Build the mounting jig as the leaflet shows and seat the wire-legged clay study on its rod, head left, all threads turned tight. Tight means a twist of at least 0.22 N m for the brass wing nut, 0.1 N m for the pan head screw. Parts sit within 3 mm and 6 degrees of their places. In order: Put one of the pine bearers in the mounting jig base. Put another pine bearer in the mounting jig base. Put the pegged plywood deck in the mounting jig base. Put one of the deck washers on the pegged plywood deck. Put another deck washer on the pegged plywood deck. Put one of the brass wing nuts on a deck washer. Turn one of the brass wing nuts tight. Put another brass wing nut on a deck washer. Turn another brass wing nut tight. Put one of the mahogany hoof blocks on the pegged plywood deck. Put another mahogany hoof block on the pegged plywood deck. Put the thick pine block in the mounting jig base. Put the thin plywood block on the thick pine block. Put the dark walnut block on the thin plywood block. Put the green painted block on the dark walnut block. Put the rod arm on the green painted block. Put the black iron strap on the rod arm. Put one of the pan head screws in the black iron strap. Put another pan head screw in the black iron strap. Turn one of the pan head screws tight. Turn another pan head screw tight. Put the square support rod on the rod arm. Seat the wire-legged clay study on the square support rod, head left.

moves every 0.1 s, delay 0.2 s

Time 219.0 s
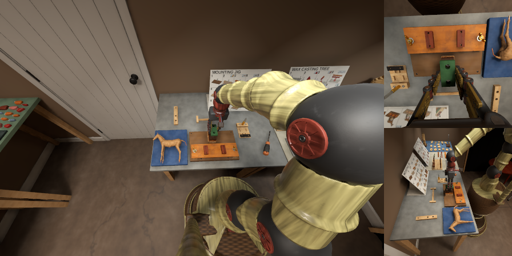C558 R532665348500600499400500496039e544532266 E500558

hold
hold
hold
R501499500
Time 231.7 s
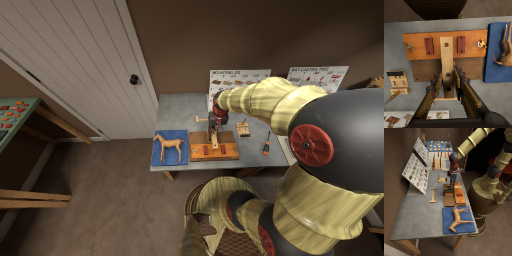C558 R532670343501600499400501497029e544532264 E500558

hold
hold
R501502499
R501505499
R501506499
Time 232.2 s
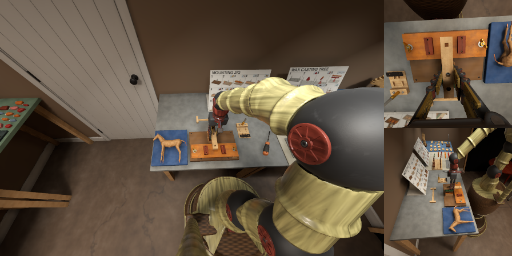C558 R532670343501600499400501497029e543532265 E500558

R501504499500500500515
hold
hold
hold
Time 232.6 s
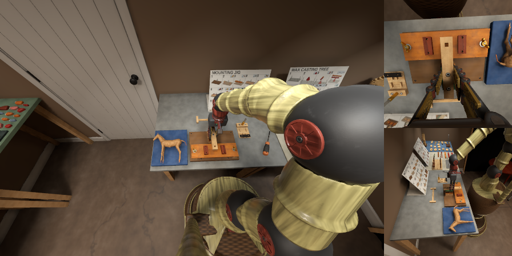C558 R532672343501600499400501497029e543533266 E500558

hold
hold
hold
hold
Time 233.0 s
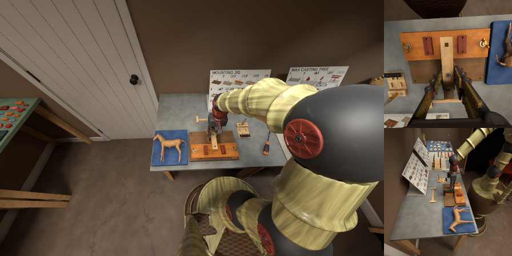C558 R532673343501600499400501497044e543533266 E500558

hold
R501499499
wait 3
R501490499
R503482499
